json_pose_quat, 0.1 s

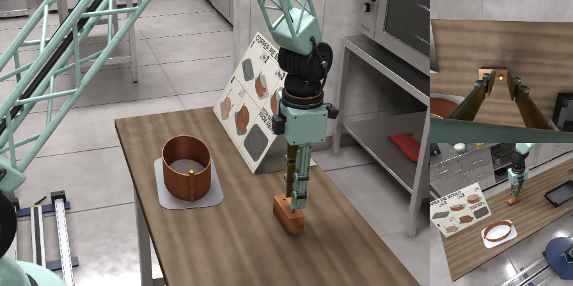R 274 -703 105, 0 0 -100, -98 22 0, 38. Base. Camera -766 -81 908, 81 -33 -49, -38 -93 0
{"arm": {"position": [0.274, -0.703, 0.105], "rotation": [0.000, -0.625, 0.781, 0.000], "gripper": 0.038}, "base": [0.000, 0.000, 0.000]}

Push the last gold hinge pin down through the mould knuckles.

{"arm": {"gripper": 0.000}}
